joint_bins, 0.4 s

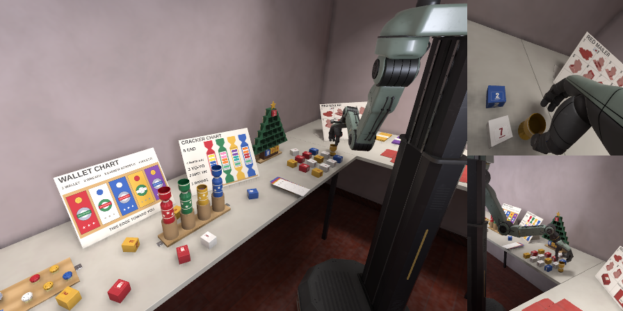R joints 97 27 78 8 -69 -13, 43 -672 107, 0 0 -100, 9 -100 0, 60, tips 19 16 148, 31 95 150, 8 96 150, -13 48 80. Torso joints 699. Base. Camera 521 952 727, 12 -90 -42, -99 -12 -2

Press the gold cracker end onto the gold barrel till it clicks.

128 126 114 129 145 125 135 128 128 128 128 128 128 128 128 128 128 128 128 128 128 128 128
